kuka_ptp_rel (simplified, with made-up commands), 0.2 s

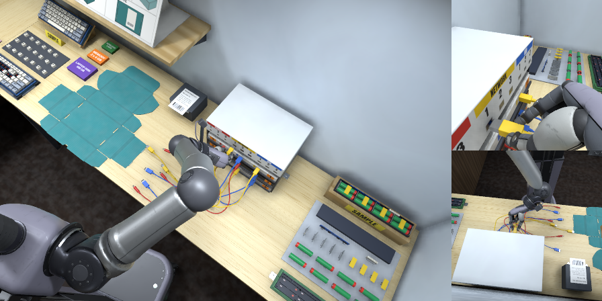R joints 123 38 26 107 59 78 17, 540 -315 192, 67 -20 -71, -32 -95 -4, 4, tips 12 26 105, 14 46 106, 5 38 53, -8 36 47. Torso joints 834. Base. Camera 81 -424 1130, 44 12 -89, 36 -93 5

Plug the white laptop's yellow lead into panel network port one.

PTP_REL {A1 -0.11, A2 -0.12, A3 0.08, A4 -0.17, A5 0.08, A6 -0.03, A7 -0.04}
GRIP(0.0)
